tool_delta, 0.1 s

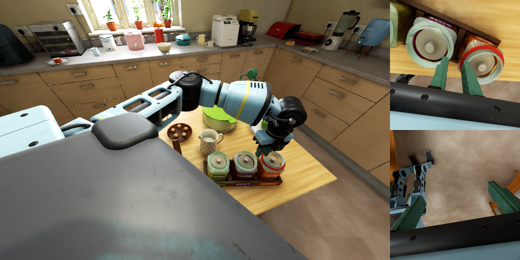R 503 269 -209, -15 97 -17, 74 0 -67, 110. L 270 442 296, -1 100 -1, 99 1 17, 24. Base. Head 42 46. Camera 620, 0 72 69, 100 0 0

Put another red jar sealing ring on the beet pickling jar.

R500500500 L528459499500500498500 B500500500 E500500
